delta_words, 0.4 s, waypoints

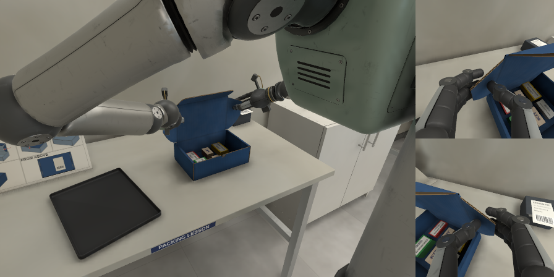R 134 390 995, -71 50 49, 56 -2 83, 12, tips 0 -16 144, 23 11 146, 0 14 146, -23 25 147. L -134 390 835, -10 50 86, 99 2 10, 7, tips 0 13 143, 23 -11 145, 0 -12 145, -23 -23 146. Base. Camera 577, 1 48 88, 100 -2 0

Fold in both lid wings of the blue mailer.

R down 5 near 20 tipaway 4 cw 16 tipleft 6 close 12t500511496i500495498m500495498r500490498 L right 15 near 5 tipaway 7 ccw 15 tipleft 1 close 7t500491498i500502499m500507498r500510498 B500500500
